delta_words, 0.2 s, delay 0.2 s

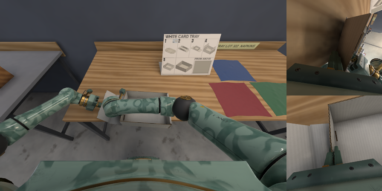R -128 544 296, 1 89 46, 100 1 -3, 4. L -221 534 290, 82 57 -2, 57 -82 -1, 0. Base. Head 0 54. Camera 571, 0 81 58, 100 0 0

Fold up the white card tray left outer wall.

R left 2 up 1 near 2 tipaway 0 open 1 L right 8 up 8 away 1 tipright 1 B500500500
